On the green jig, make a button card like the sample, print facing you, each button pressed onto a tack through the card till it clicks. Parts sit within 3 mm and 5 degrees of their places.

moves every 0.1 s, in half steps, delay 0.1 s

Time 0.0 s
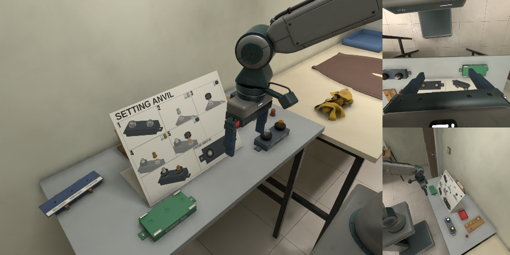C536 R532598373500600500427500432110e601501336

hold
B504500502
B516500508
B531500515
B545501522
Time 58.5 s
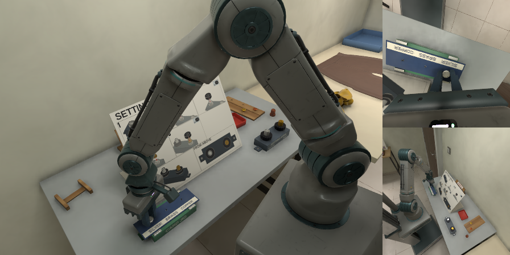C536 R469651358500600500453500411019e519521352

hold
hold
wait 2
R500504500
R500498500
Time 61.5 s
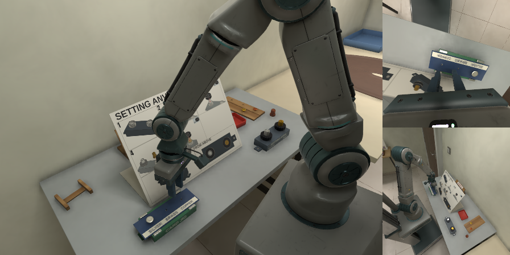C536 R489640375500600500450500414029e538509361

R583480573500508500500
R581480574500508500500
R579480577501508499500
R576480580501508499500
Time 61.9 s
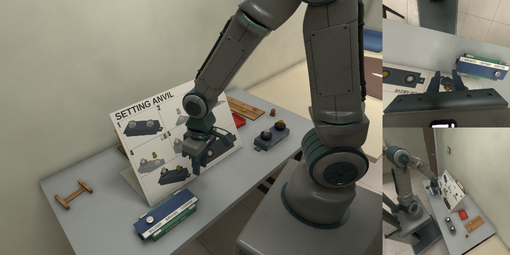C536 R506635391499600500445499417029e551505366

R573480583500508497500
R570478586500508497500
R566478590501508499500
R563478593500508500500
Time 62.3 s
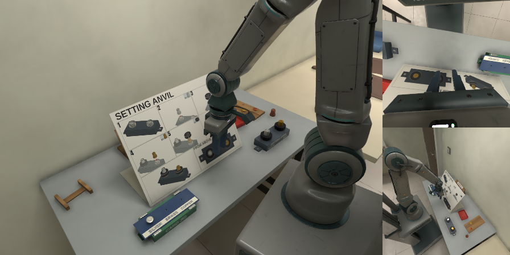C536 R522631408500600500440500420029e560503369

R559480594500508500500
R553480597501508499500
R549480599501508499500
R546480601501508499500e475512537
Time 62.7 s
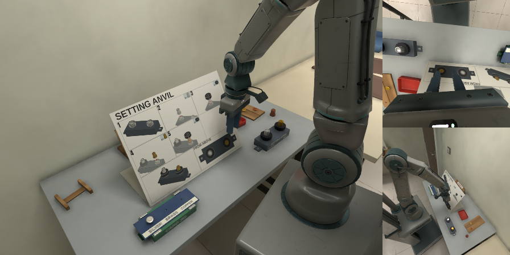C536 R535626427500600499435499424029e562504374

R543480601501508499500e469514543
R538480604501508499500
R535480604500510500500
R532482607500508500500
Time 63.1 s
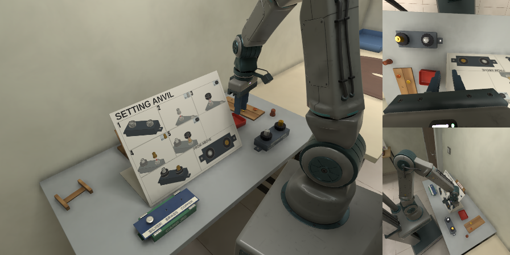C536 R544622449500600500431500428029e556506383

R529486607503508500500
R529496607503508500500
R529506607500508500500
R528522603500508500500
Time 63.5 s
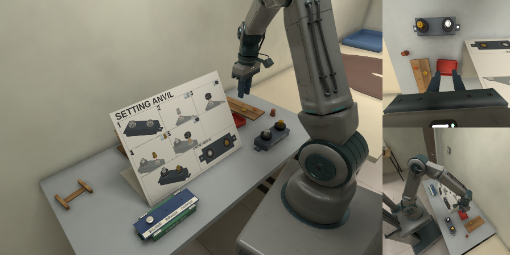C536 R551619471500600500427500432029e551513397

R526538596
R522558583
R519574569501502501500
R512584548
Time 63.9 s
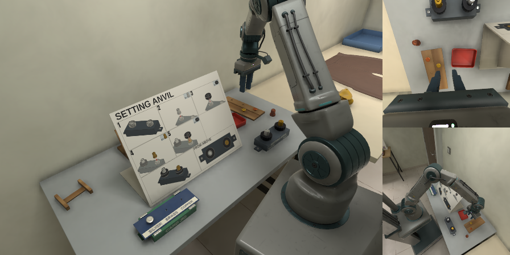C536 R556627492500600499424500435029e549525416

R507584530
R503574514
R501560507501500499500e489532523
R500540503
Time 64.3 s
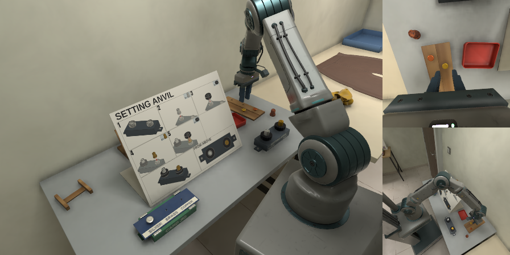C536 R558644499500600499424499435029e549536427

R497524500
R500512500
hold
hold
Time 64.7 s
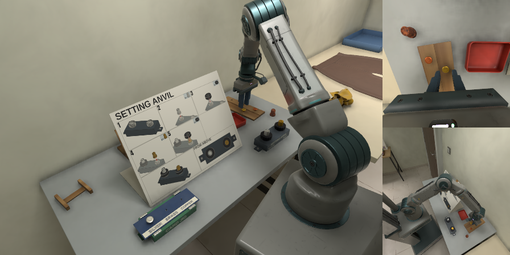C536 R558650500500600500424500435029e548540429

hold
hold
R501514499
R501528499
R501530499
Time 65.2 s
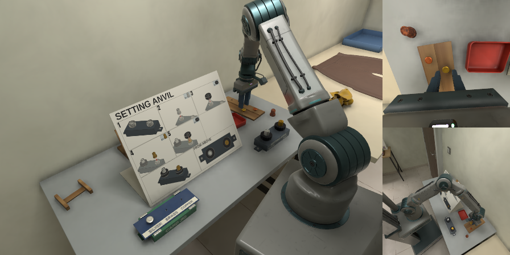C536 R559651500500600500424500435029e548540430

R501520499
hold
R500502500
R500500500500500500472
